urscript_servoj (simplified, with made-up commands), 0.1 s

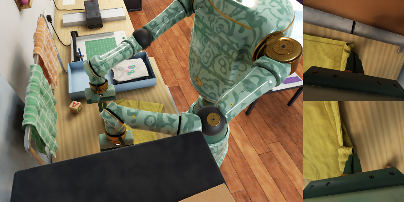R joints 67 -1 -42 51 81 -110 -9, 602 -20 55, 10 24 -97, 98 -20 5, 3. L joints 73 14 -63 54 84 -113 149, 625 192 42, 14 18 -97, 97 -21 10, 3. Torso joints 391. Base. Camera 678 562 795, -29 -57 -76, -90 44 1
right: servoj([1.1625, -0.0246, -0.7415, 0.8942, 1.4122, -1.9133, -0.1514])
right: rq_move(248)
left: servoj([1.2680, 0.2486, -1.0924, 0.9470, 1.4667, -1.9787, 2.5951])
left: rq_move(248)
set_torso([0.391])
set_base([0.000, 0.000, 0.0000])

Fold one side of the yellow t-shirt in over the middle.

right: servoj([1.1967, -0.0349, -0.7453, 0.8805, 1.4067, -1.9303, -0.1420])
right: rq_move(253)
left: servoj([1.2756, 0.2573, -1.0859, 0.9678, 1.4608, -1.9727, 2.6005])
left: rq_move(255)
